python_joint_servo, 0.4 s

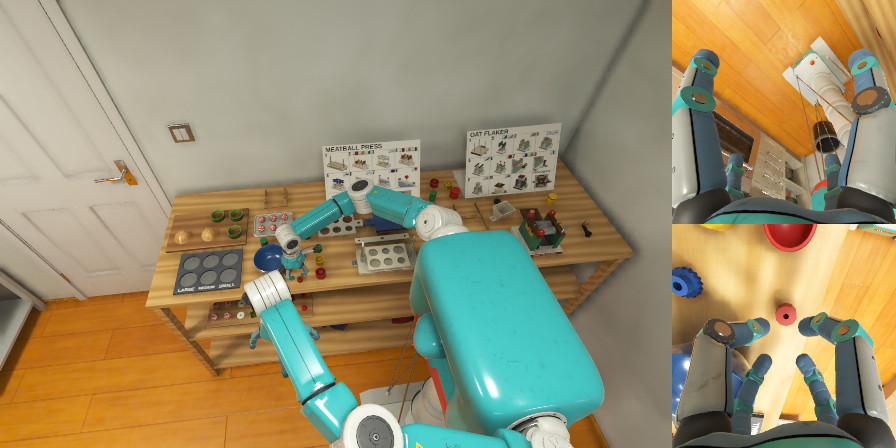R joints 36 62 -47 82 71 -79 -33, 457 -455 66, -1 -1 -100, 57 82 -1, 38, tips 0 -26 123, 26 0 123, 0 25 123, -26 0 123. L joints 109 17 -71 60 -75 99 -23, 468 -38 417, 1 0 -100, -1 -100 0, 126, tips 0 73 123, 73 0 123, 0 -73 123, -73 0 123. Torso joints 597. Base. Camera 366 311 1211, -6 -65 -76, -99 14 -4
right.servo_j([0.632, 1.085, -0.814, 1.425, 1.242, -1.371, -0.580])
right.gripper.move(0.038)
right.move_thumb(0.000, -0.026, 0.123)
right.move_index(0.026, 0.000, 0.123)
right.move_middle(0.000, 0.025, 0.123)
right.move_ring(-0.026, 0.000, 0.123)
left.servo_j([1.905, 0.288, -1.245, 1.039, -1.307, 1.732, -0.403])
left.gripper.move(0.126)
left.move_thumb(0.000, 0.073, 0.123)
left.move_index(0.073, 0.000, 0.123)
left.move_middle(0.000, -0.073, 0.123)
left.move_ring(-0.073, 0.000, 0.123)
torso.move(0.597)
base.move(0.000, 0.000, 0.000)

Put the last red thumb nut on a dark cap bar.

right.servo_j([0.604, 1.055, -0.828, 1.398, 1.212, -1.328, -0.582])
right.move_index(0.026, 0.000, 0.122)
right.move_middle(0.000, 0.026, 0.123)
